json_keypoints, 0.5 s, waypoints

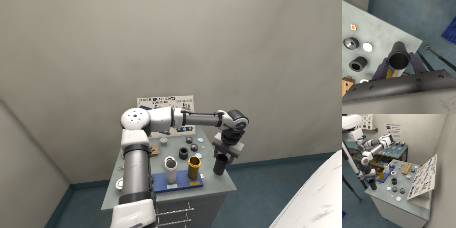R 442 -434 1020, 0 -1 -100, -96 -27 0, 56. Base. Camera 249 -44 1486, 75 -42 -51, -49 -87 0
{"arm": {"points": [441.6, -433.6, 1140.5, 478.4, -424.1, 1020.5, 405.3, -444.6, 1020.5]}, "base": [0.0, 0.0, 0.000]}

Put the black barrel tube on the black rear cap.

{"arm": {"points": [452.5, -404.2, 1244.9, 482.5, -392.4, 1124.7, 421.6, -417.6, 1125.1]}}
